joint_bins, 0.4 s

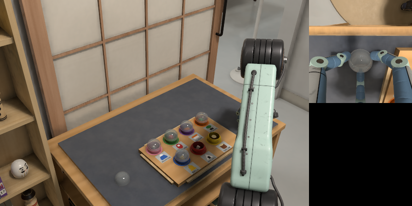R joints 147 59 81 8 49 -123, -541 -318 31, 0 0 -100, 87 -50 0, 45, tips 0 -31 146, 27 15 146, -26 15 147. Torso joints 160. Base. Camera 386 196 861, -52 -62 -58, -76 64 0

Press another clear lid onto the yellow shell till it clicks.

127 113 131 125 139 133 54 128 128 128 128 128 128 128 128 128 128 128 128 128
